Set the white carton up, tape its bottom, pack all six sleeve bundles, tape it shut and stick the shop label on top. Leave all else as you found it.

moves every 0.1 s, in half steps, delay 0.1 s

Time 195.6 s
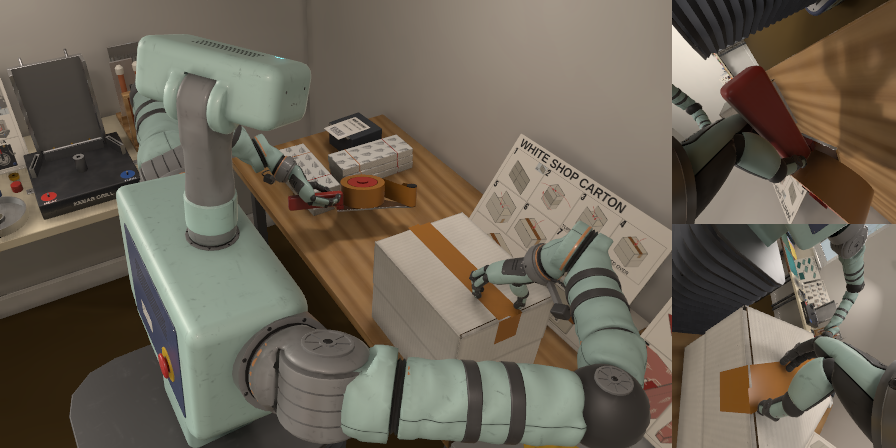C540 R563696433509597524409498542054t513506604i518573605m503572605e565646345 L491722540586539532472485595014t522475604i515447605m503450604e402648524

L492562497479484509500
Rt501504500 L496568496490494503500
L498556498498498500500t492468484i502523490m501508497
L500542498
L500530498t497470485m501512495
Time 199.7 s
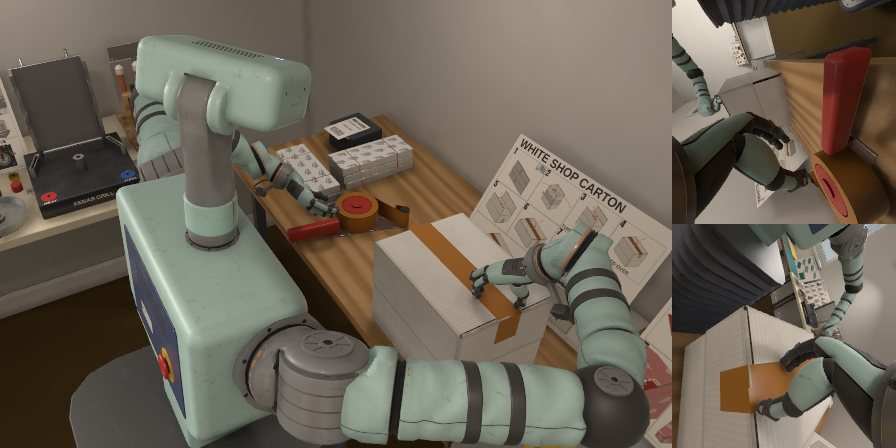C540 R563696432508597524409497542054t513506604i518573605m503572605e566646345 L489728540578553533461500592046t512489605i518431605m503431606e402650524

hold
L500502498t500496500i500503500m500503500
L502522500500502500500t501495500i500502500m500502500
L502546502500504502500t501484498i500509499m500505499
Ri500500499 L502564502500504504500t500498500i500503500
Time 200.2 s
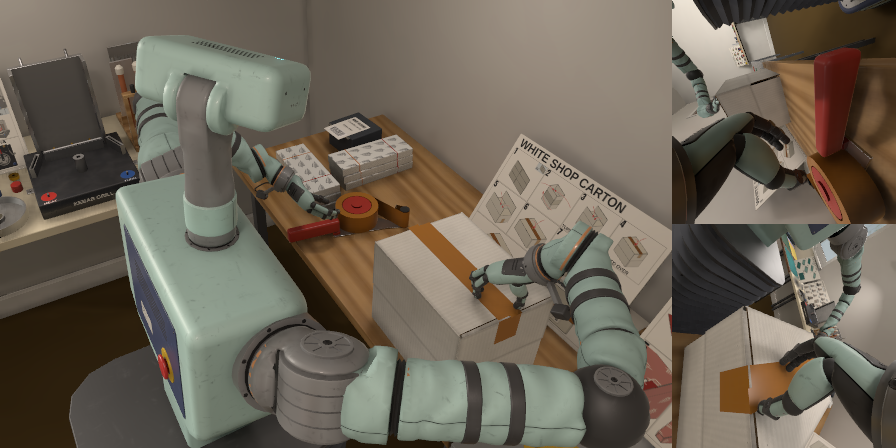C540 R563696432508597524409498542054t513506605i518573606m503572605e566646345 L489733540578554532462500593037t513484605i518435605m503434606e404655524

L502570500498504504500t500489498i500508499m500506499
Rt502503500 L502552498t500506500i500499500m500501500
L502528498t500505500
L500512498
hold
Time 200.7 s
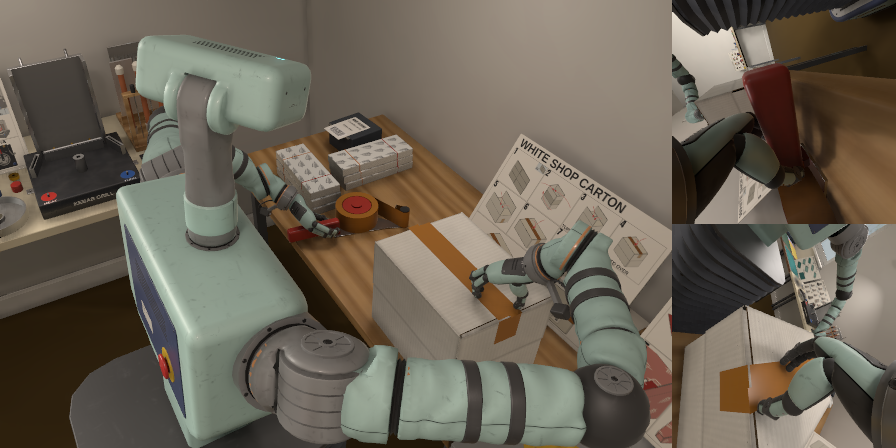C540 R563696433509597524409498542054t513506605i518573605m503572605e566646345 L490746540578555530464500593034t513484604i518437605m503437605e407665524

hold
hold
Lt500495500i500504500m500504500
hold
Rt501503500 Lt500495500i500504500m500504500
Lt500496500i500504500m500504500
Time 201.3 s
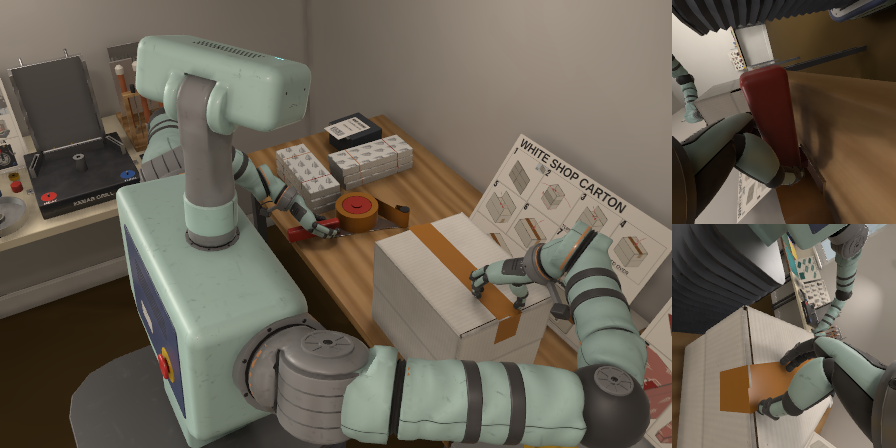C540 R563696433509597524409498542054t513506605i518573605m503572605e566646345 L489746540578555530464500593027t513480604i518441605m503441605e407665524

Lt500496500i500504500m500504500
Rt501502500 Li500504500m500504500
Lt500496500i500504500m500504500
Lt500501500i500504500m500504500
Lt499500500i500499500m501500500
Lt501485495i500508497m501504498
Ri500500501 Lt503470488i499517493m501508496
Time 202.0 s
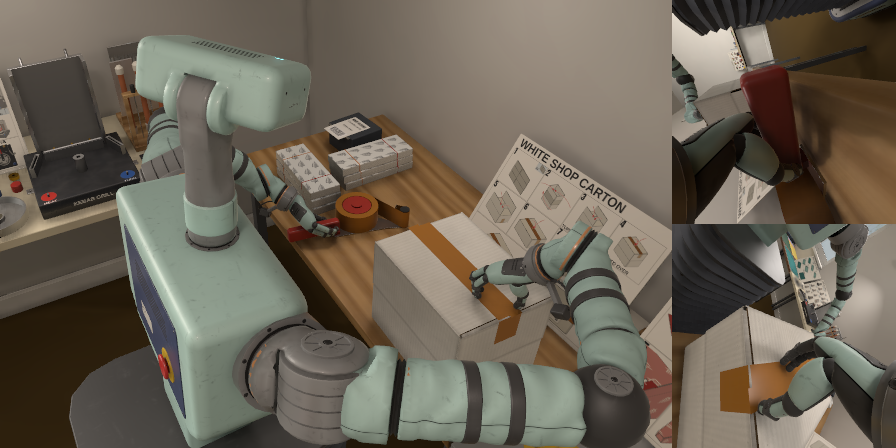C540 R563696432509597524409498542054t513506604i518573605m503572605e566646345 L489746540578555530464500593021t513479605i518446605m503446605e407665524

Lt505463481i499523490m500512495
L500496498i499523490m500512495
Li499524489m500513494
hold
hold
L500482498
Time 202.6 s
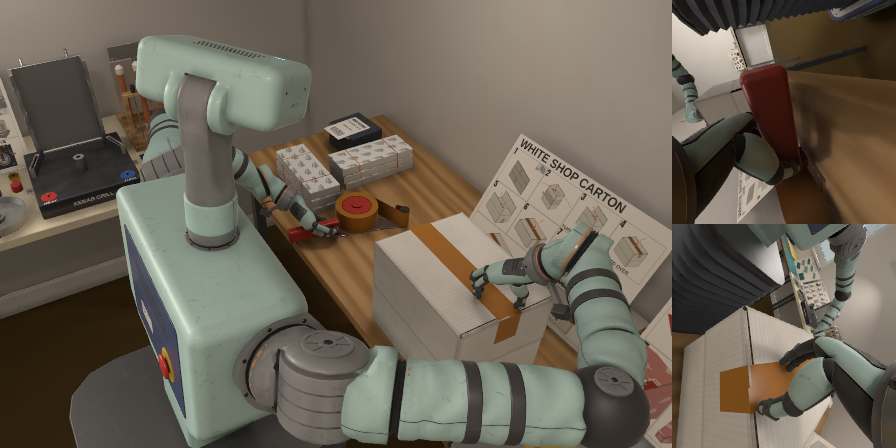C540 R563696432508597524409497542054t513506604i518572606m503572605e566647345 L490746540578555530464500593016t513474604i519447605m504446605e407665524

L500462498502502500500
L503440494506506501500
Ri500501499 L509424489512512503500
L514404482523522503500
L521390475531530504500t500465481m500510495
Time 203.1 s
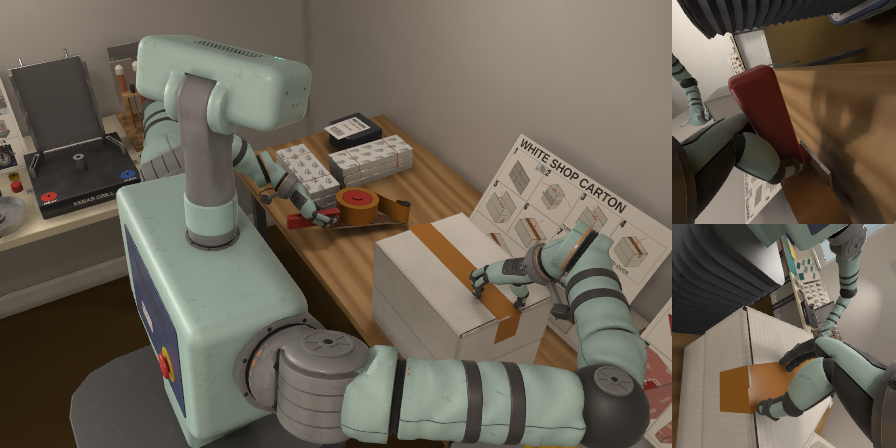C540 R563696433508597524409497542054t513506604i518572605m503572605e565646345 L491732539579555528470493595015t518475604i520447605m504448604e405651525

L527390469537538506500
Ri500500501 L530390466541544507500
L534390466545546509500
L534392464547546509500t498465482m501510496
Ri500499500 L534392464547546509500
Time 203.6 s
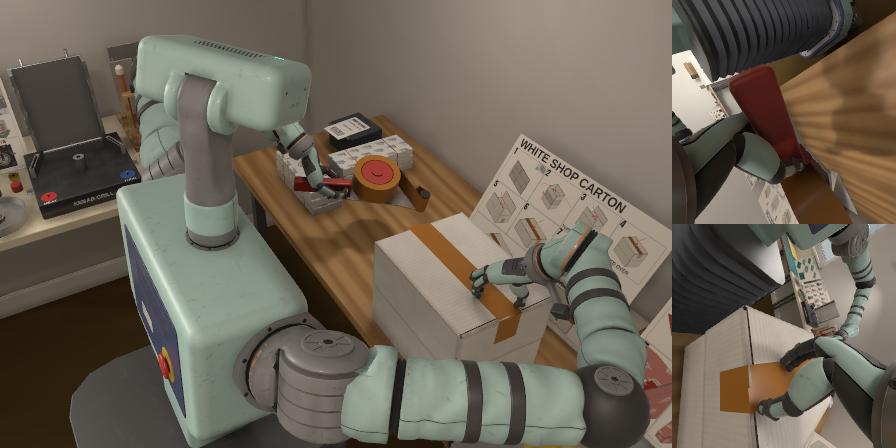C540 R563696433508597524409498542054t513506604i518573606m503572605e566646345 L498703530583553517509457590015t517475604i520447605m503448604e405632523

L534392464545546509500
L536394466545546507500
L536396466547546507500m500513494
L536402464547546509500e550490512
Rt501503500 L536410462545546509500e562488513
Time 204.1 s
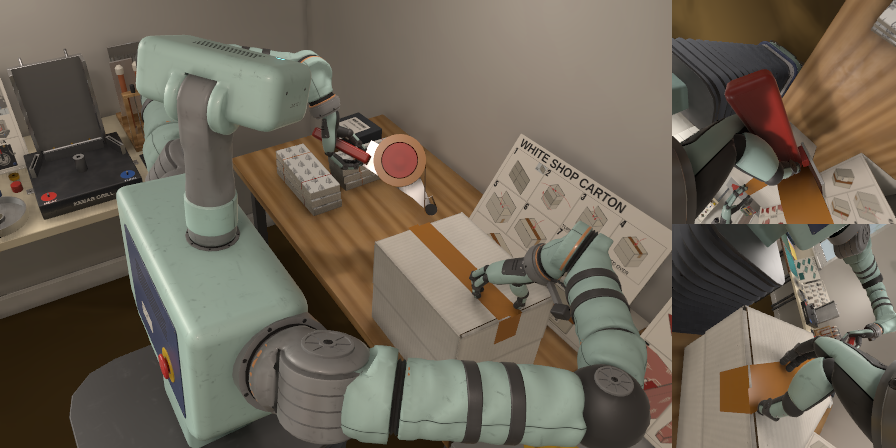C540 R563696433508597524409498542054t513506604i518573605m503572605e566646345 L507676520583556505546428551016t511474604i520447605m503444605e413628525

Ri500499500 L538420461545546509500t507466482m501516493e568490512
L538428463545546507500e573486508
L536434464545546507500e572474500
Ri501498500 L536436462545546509500
L536436460545546509500
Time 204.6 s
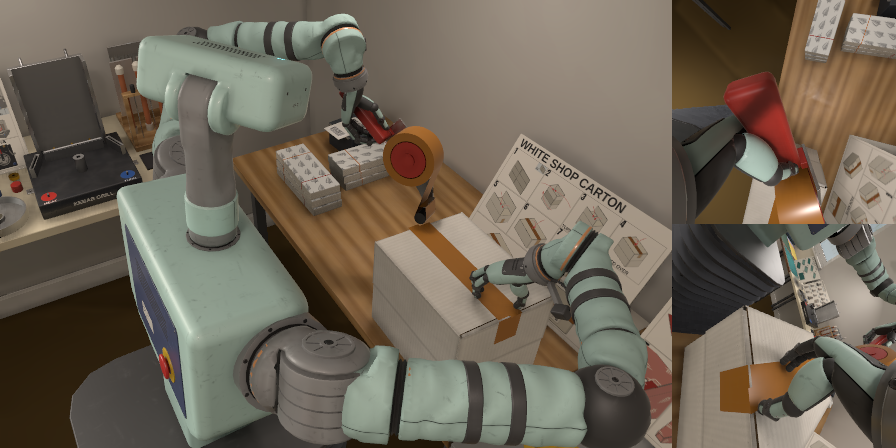C540 R563696433508597524409497542054t513506604i518573605m503572605e566647345 L516657511577564496564423493016t509474603i520448605m504444605e431622525

L536436460545546507500t510466482
L536436462545546507500
Ri500498500 L534438460545544509500
L533448456544538511500
L535462452540532511500t511466482
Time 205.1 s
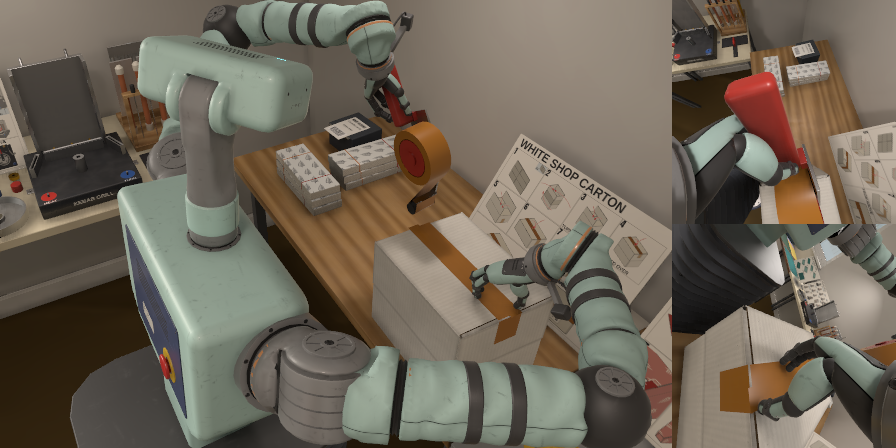C540 R563696433508597524409497542054t513506604i518573605m503572605e566647345 L526642500567574495555446436016t509474603i520448605m504444605e448608518

Rt501502501i500498500 L534478448533526510500
L532492446527518509500
L530502446521510508500
L526510449515504506500t511465481
L521514457506500503500
